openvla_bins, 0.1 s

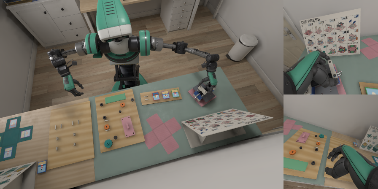R -416 -27 929, 35 39 85, 3 90 -43, 28, tips 15 25 125, 24 68 125, 6 68 125, -10 40 66, -21 39 59. L 443 -36 971, -33 61 73, -54 -75 38, 43, tips 14 -8 124, 15 -86 125, 6 -45 63, -10 -43 56, -22 -42 51. Base. Camera 1021, -4 -43 -90

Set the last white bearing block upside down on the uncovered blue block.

128 128 128 128 128 128 76 128 128 128 128 128 128 128 128 128 128 128 128 128 128 128 127 129 128 129 128 130 73 128 128 128 128 128 128 128 128 128 128 128 128 128 128 128 128 128 128
